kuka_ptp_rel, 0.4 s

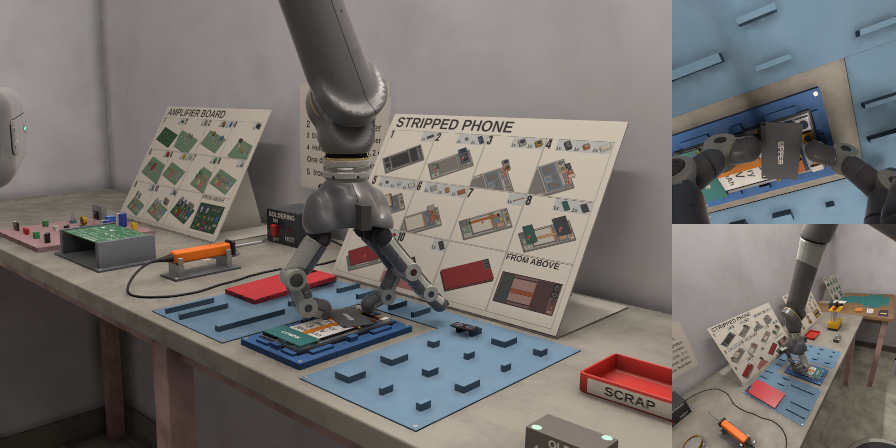R joints -25 48 -7 110 6 26 2, 533 161 19, 0 0 -100, 100 0 0, 42, tips 0 -34 158, 30 125 156, 0 31 160, -30 120 161. Torso joints 831. Base. Camera 204 -671 308, 35 92 -19, 94 -35 0

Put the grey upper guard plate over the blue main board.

PTP_REL {A1 -0.12, A2 0.15, A3 -0.01, A4 -0.15, A5 0.03, A6 0.02, A7 0.09}
GRIP(33.6)
SET_thumb({thumb_x 0.0, thumb_y 5.1, thumb_z 0.1})
SET_middle({middle_x 0.0, middle_y -4.1, middle_z 0.1})
SET_ring({ring_x 0.0, ring_y 2.2, ring_z -2.3})
